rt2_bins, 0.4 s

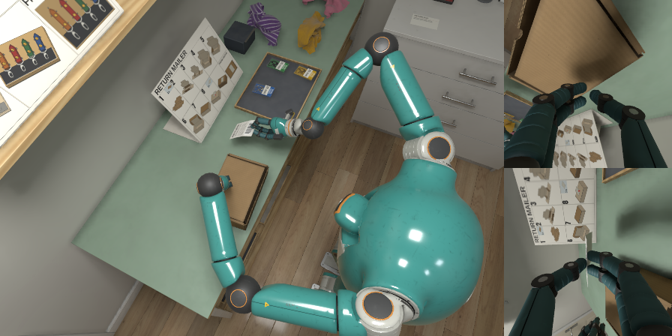R 559 -198 1035, 86 4 -50, -50 -3 -87, 0, tips 0 -10 145, 12 6 146, -12 5 146. L 587 46 993, 22 -32 -92, 70 71 -8, 4, tips 0 11 145, 12 -10 146, -12 -10 146. Base. Camera 239 362 2032, 24 -37 -90, -90 -44 -5

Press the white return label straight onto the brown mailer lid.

0 112 190 124 129 122 133 255 128 128 128 128 128 128 128 128 128 128 128 128 128 128 128 246 128 128 128 128 128 128 128 128 128 128 128 128
